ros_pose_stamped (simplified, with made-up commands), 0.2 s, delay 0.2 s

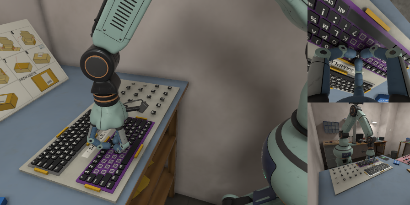R 451 127 16, 0 1 -100, -9 100 1, 13, tips 0 -15 133, 12 6 133, -13 7 133. Base. Camera 180 513 435, 31 -80 -52, -94 -35 -2
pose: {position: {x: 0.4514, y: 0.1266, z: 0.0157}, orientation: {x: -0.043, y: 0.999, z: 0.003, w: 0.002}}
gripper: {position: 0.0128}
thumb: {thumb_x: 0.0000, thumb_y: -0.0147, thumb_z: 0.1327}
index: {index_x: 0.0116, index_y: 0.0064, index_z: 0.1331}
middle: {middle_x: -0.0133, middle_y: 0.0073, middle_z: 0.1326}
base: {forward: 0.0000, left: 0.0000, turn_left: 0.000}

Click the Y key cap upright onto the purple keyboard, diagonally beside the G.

pose: {position: {x: 0.4517, y: 0.1268, z: 0.0156}, orientation: {x: -0.043, y: 0.999, z: 0.003, w: 0.002}}
gripper: {position: 0.0158}
thumb: {thumb_x: 0.0000, thumb_y: -0.0167, thumb_z: 0.1328}
index: {index_x: 0.0136, index_y: 0.0079, index_z: 0.1331}
middle: {middle_x: -0.0154, middle_y: 0.0087, middle_z: 0.1326}
